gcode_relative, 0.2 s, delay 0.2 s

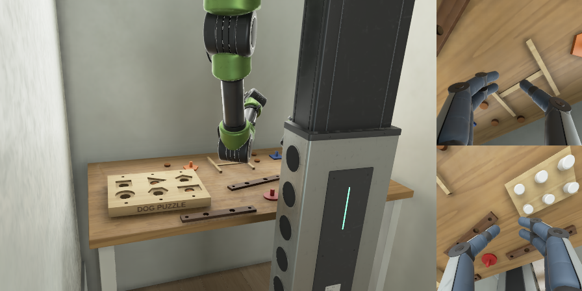R 377 -180 110, 0 1 -100, -35 -94 -1, 30, tips 0 -24 145, 12 23 147, -12 23 147. L 521 21 84, 0 0 -100, 62 79 0, 35, tips 0 26 146, 12 -25 147, -12 -26 147. Base. Camera -799 534 563, 90 -30 -31, -30 -95 4

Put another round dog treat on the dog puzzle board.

T1 G91 G1 X0.0 Y0.0 Z0.0 A0.0 B0.0 C0.0 S30.7
T2 G91 G1 X18.0 Y-40.0 Z-12.6 A0.0 B0.1 C-1.5 S34.8
